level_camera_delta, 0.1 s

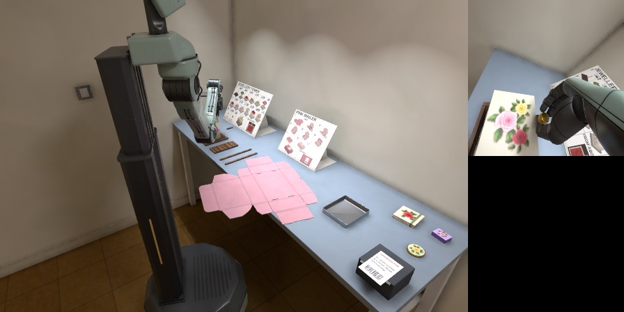R -151 672 1691, 1 100 0, 0 0 100, 27, tips 19 33 149, 30 79 150, 8 79 149, -13 48 79. Base. Camera 824, -2 50 86, 100 5 0

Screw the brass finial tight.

R500501500500462501501t500500500i500500500m500501500r500500500 B500500500
